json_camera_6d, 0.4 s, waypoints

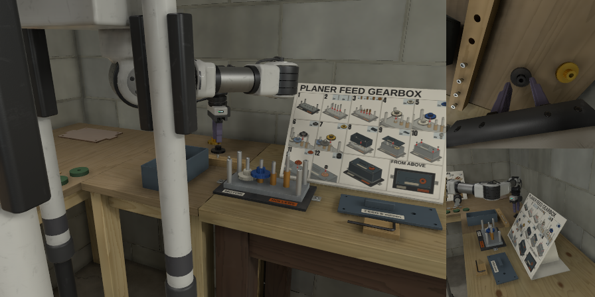R -21 -41 1245, 0 95 31, -26 -29 92, 37. Base. Camera 399, -1 -95 -31
{"arm": {"position": [-0.021, -0.041, 1.245], "rotation": [-0.965, 0.081, -0.248, -0.261, -0.295, 0.919], "gripper": 0.037}, "base": [0.000, 0.000, 0.000]}

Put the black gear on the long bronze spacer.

{"arm": {"position": [-0.018, -0.009, 1.256], "rotation": [-0.965, 0.082, -0.248, -0.261, -0.298, 0.918], "gripper": 0.037}, "base": [0.000, 0.000, 0.000]}
